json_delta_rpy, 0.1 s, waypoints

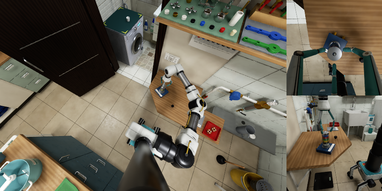R 586 65 956, 0 0 -100, -52 -85 0, 70, tips 0 -41 199, 36 21 199, -36 21 199. Base. Camera 30 23 1962, 31 18 -93, 48 -88 0

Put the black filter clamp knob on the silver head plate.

{"arm": {"position": {"x": -5.2, "y": -9.3, "z": 27.3}, "rotation": {"roll": 0.1, "pitch": 0.2, "yaw": 4.4}, "thumb": {"thumb_x": 0.0, "thumb_y": -0.1, "thumb_z": 0.0}, "index": {"index_x": 0.5, "index_y": 0.6, "index_z": 0.1}, "middle": {"middle_x": -0.2, "middle_y": 0.4, "middle_z": 0.0}}, "base": {"forward": 0.0, "left": 0.5, "turn_left": 0.0}}
